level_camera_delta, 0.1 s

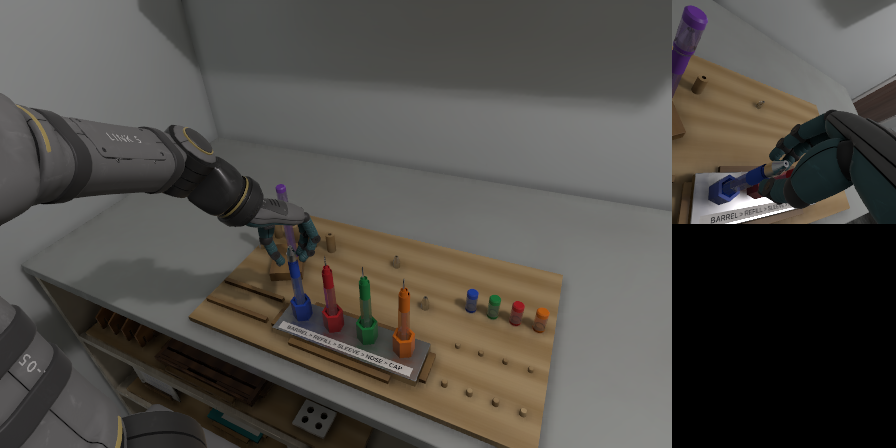R -102 398 474, -1 100 0, 93 1 37, 19, tips 13 24 105, 20 55 106, 6 55 106. Base. Camera 1354, -5 59 81, 100 9 0

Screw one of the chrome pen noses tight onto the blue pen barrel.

R500497500501444500501t500500500i500500500m500500500 B500500500
